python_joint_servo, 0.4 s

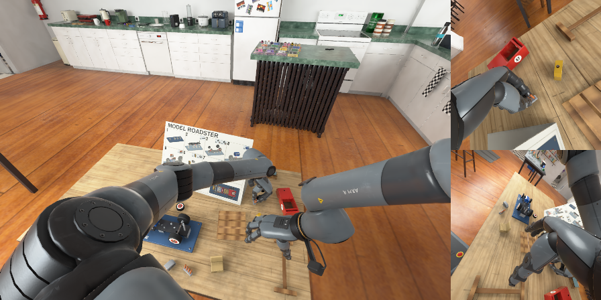R joints 122 11 -133 94 -135 -20 -115, 386 106 176, -1 0 -100, -17 98 0, 96, tips 17 -13 122, 29 106 123, 6 107 125, -18 107 121. L joints 42 37 -53 58 72 -59 -36, 605 262 27, -23 27 -93, -52 77 36, 0, tips 17 -41 123, 24 -56 125, 6 -54 125, -13 -40 61. Torso joints 795. Base. Head 38 41. Camera 117 52 758, 59 47 -65, 62 -79 0
right.servo_j([2.124, 0.185, -2.314, 1.646, -2.349, -0.351, -2.008])
right.gripper.move(0.096)
right.move_thumb(0.017, -0.013, 0.122)
right.move_index(0.029, 0.106, 0.123)
right.move_middle(0.006, 0.107, 0.125)
right.move_ring(-0.018, 0.107, 0.121)
left.servo_j([0.739, 0.641, -0.923, 1.020, 1.251, -1.031, -0.620])
left.gripper.move(0.000)
left.move_thumb(0.017, -0.041, 0.123)
left.move_index(0.024, -0.056, 0.125)
left.move_middle(0.006, -0.054, 0.125)
left.move_ring(-0.013, -0.040, 0.061)
torso.move(0.795)
base.move(0.000, 0.000, 0.000)
head.move(0.666, 0.714)

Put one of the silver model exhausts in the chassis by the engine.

right.servo_j([2.124, 0.185, -2.314, 1.647, -2.349, -0.350, -2.008])
right.move_index(0.029, 0.106, 0.124)
left.servo_j([0.718, 0.813, -0.896, 1.302, 1.279, -1.129, -0.551])
left.move_thumb(0.021, -0.067, 0.111)
left.move_index(0.023, -0.041, 0.119)
left.move_middle(0.006, -0.040, 0.118)
left.move_ring(-0.013, -0.041, 0.058)
